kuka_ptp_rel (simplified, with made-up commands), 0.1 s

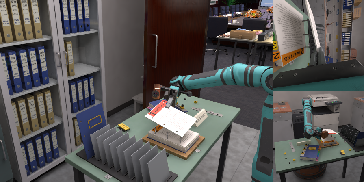R joints -1 -1 115 66 108 -38, 514 202 155, -46 86 -23, -22 15 96, 4. Base. Camera -248 1011 695, 72 -58 -38, -62 -78 0

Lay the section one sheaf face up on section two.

PTP_REL {A1 0.19, A2 0.40, A3 0.81, A4 -0.59, A5 0.04, A6 -0.01}
GRIP(0.0)
